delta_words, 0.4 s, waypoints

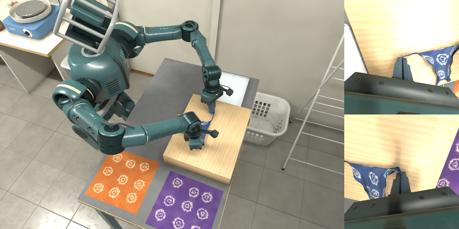R 68 999 591, 17 98 9, -3 9 -100, 2. L 146 999 783, 4 97 -23, -69 -14 -71, 2. Base. Camera 1091, -4 79 61, 100 5 0

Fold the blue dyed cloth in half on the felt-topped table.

R left 5 up 27 away 2 open 1 L left 5 up 27 away 1 tipaway 0 close 1 B500500500
